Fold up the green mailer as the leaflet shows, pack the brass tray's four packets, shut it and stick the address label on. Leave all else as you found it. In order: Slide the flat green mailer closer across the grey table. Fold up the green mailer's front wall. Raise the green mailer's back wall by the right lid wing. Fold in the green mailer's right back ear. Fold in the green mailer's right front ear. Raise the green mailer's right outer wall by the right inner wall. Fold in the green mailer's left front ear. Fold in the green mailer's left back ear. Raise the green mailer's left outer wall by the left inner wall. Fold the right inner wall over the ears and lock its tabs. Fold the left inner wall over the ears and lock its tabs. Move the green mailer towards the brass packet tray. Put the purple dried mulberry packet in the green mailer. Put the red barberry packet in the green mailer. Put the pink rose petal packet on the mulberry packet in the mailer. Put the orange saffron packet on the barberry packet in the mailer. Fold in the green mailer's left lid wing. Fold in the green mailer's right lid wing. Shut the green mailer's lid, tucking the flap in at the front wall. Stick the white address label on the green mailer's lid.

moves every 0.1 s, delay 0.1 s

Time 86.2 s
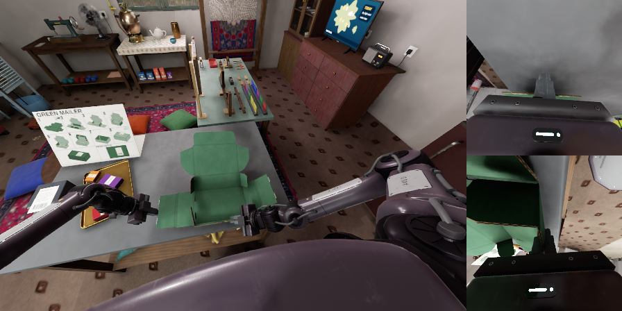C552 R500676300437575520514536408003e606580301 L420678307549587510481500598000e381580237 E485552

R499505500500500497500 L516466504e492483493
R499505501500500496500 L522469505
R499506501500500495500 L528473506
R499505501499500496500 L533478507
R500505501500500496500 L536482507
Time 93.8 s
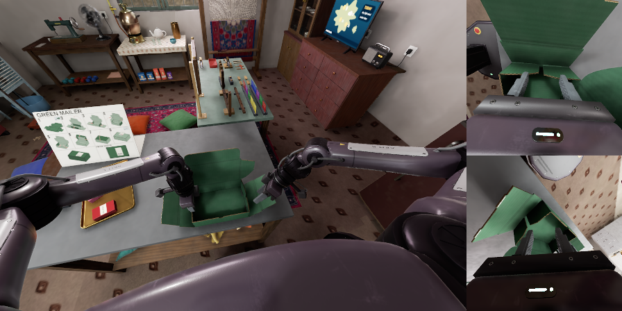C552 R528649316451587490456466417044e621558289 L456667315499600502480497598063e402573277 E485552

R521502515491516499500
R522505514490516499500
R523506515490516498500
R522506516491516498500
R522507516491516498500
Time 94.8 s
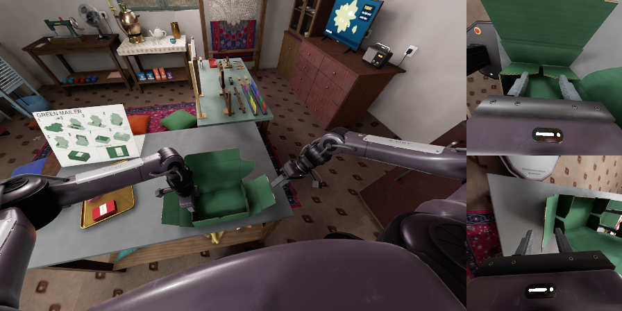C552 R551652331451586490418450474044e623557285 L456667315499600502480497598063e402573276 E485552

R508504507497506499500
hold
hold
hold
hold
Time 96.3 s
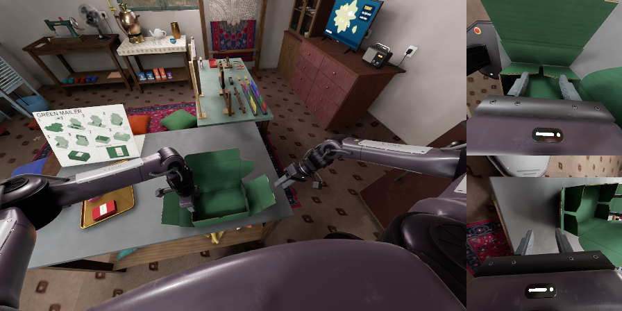C552 R553664333443581488420442484044e620561289 L456667315499600502480498598063e402573276 E485552

R484515498499500504500
R476498497500501502500
R473487497
R474483496500500500500
R473482497
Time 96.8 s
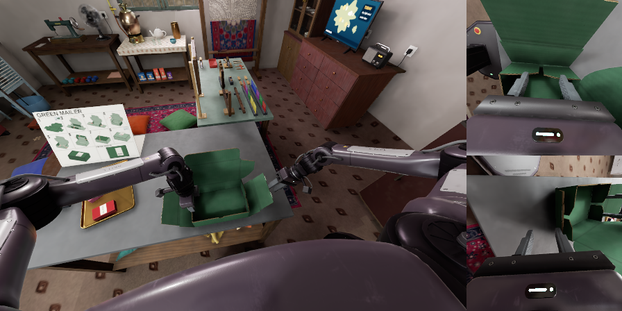C552 R541662330439579488423438485043e619562291 L456667315499600502480497598063e402573277 E485552

R472486497
R470494496
R468502495
R469509495e487505517
R471514496
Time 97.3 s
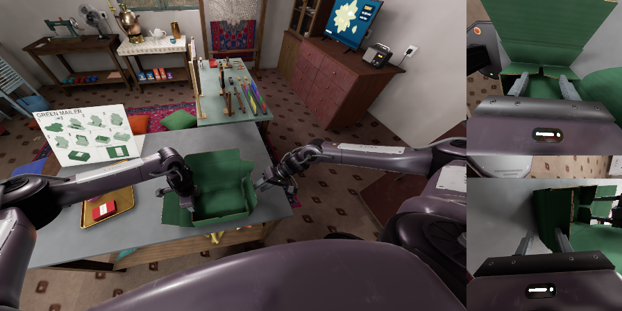C552 R525659327439579487423438485044e616564296 L456667315499600502480497598063e402573277 E485552

R475517497
R480518497500500499500
R485515499502500494500
R490513500504501488500
R491509501505501485500
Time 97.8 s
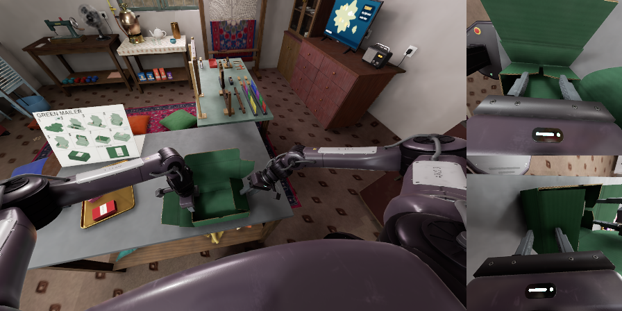C552 R514666325446584491418445483043e608568303 L456667315499600503480497598063e402573277 E485552

R491507502505501484500
R493507504506502483500
R496509504508502483500
R498510505510501484500
R499511505511501485500
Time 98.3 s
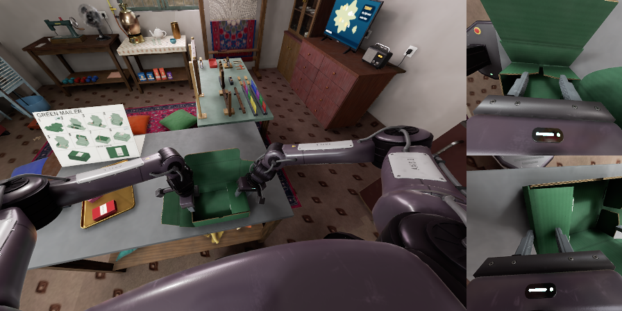C552 R511669326473596504405474480044e597570312 L456667315499600503480497598063e402573277 E485552

R500512506512502487500e469504517
R500513507513502490500e473504514
R500513507515501493500
R500513507515501496500
R500513507516501499500
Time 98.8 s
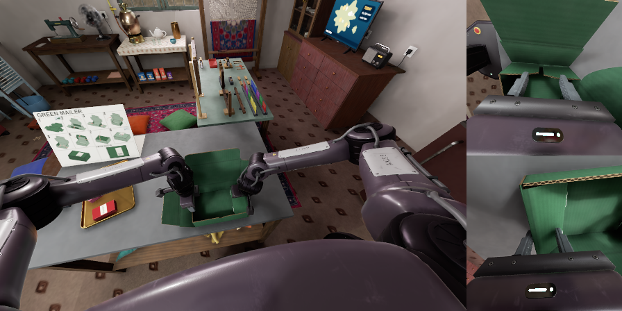C552 R510673328490595530402496480044e587573317 L457667315499600503480497598063e403573277 E485552

R499514508517501501500
R499514508518500502500
R500512507517500502500
R501509505510500501500
R501505503503500500500
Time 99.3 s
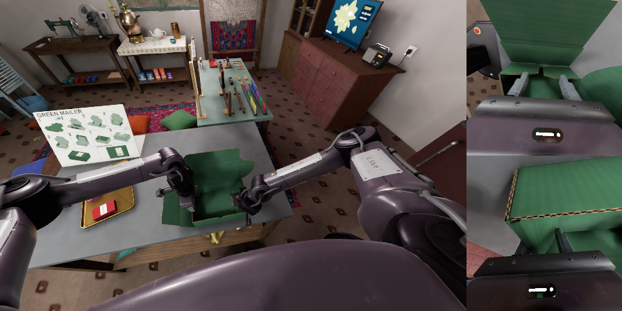C552 R510678331488583555402500480044e584576317 L456667315499600503480497598063e403573277 E485552

hold
hold
R505503503500500500490
R509503504500500500490
R511503504500500500465
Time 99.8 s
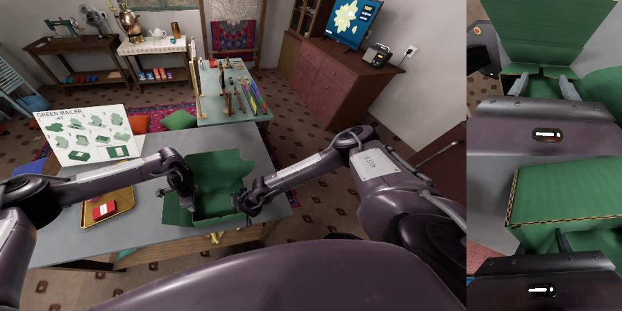C552 R511678331488582556402500480040e584575317 L457667315500600503480497598063e403573277 E485552

R511503503
hold
R504504502
hold
hold
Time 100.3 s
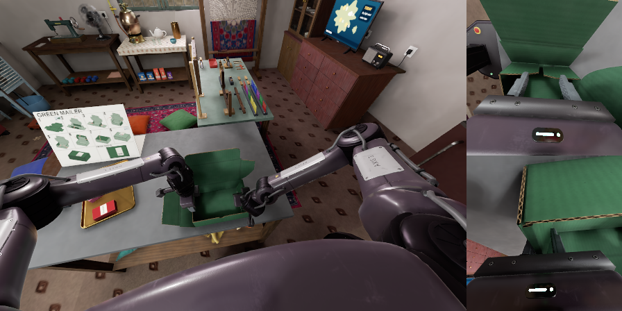C552 R513677331487582556402498480021e586573317 L457667315500600503480497598063e403573277 E485552

R504509502
R503514502e496513497
R502519501e496516496
R501522501499500498494e494516497
R500518501
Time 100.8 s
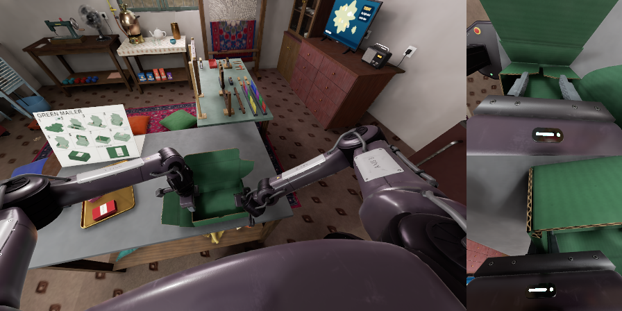C552 R513680332489581557402500481011e585576317 L456667316499600503480497598063e402573277 E485552

hold
hold
R500514501499499500505
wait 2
R500510501
R500506501
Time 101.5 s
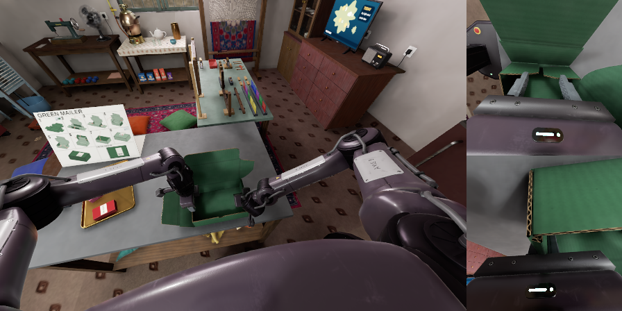C552 R513680332489582556402500481010e586577316 L456667316499600503480497598063e402573277 E485552

R499502501
R499499502
hold
R499502501
R499507501
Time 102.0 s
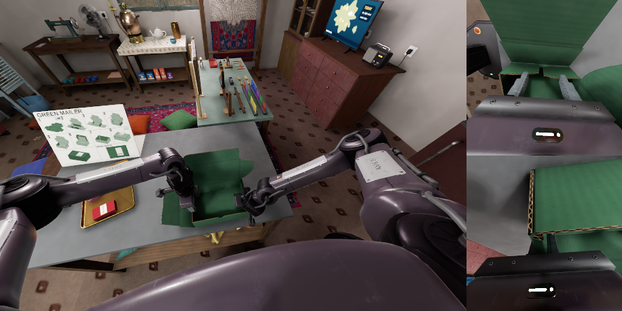C552 R514679332489582555402500480009e587576315 L457667315500600503480497598063e402573277 E485552

R499511501
R499513501
R499517501
hold
hold
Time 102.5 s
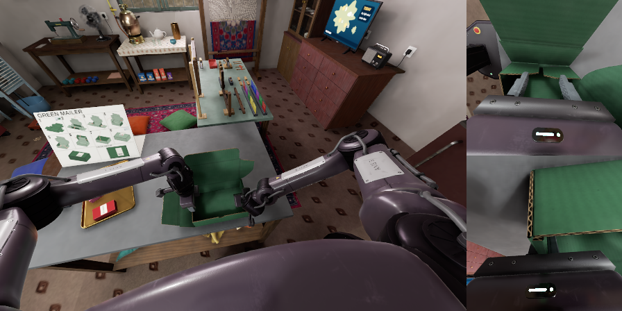C552 R513681332489583555402500480009e586577316 L456668316499600503480497598063e402573277 E485552

hold
hold
R499513501 L500498497498500500482
R499511501 L499485496e488483496
R500508501 L496478499499496498500e485475495
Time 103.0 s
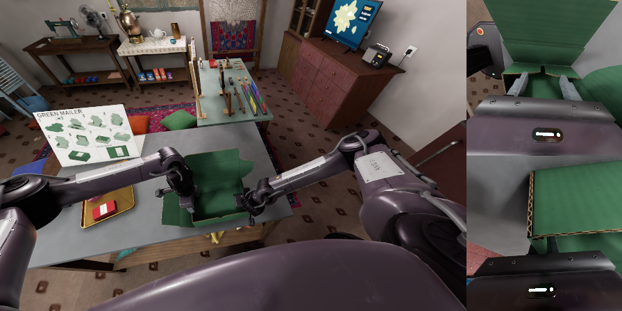C552 R514680332489583555402500480009e587577315 L456664314499600501480499598064e402571277 E485552

R500506501 L494479499499491497500e482480490
L491486498498487496500e479488484
L489491498498484495500e477494479
L488493498499483495500
L488494497499482495500
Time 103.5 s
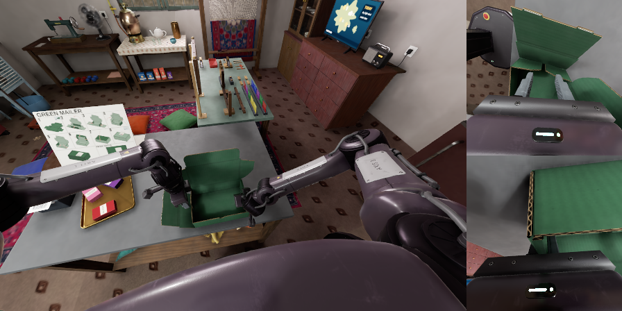C552 R514680331489583555402500479009e588577315 L452656312507600500459503591045e395565272 E485552

R500505502 L487493498499482495500
L487494498498482495500
L487494498498482494500
L487495498498483494500
L487495499498483495500
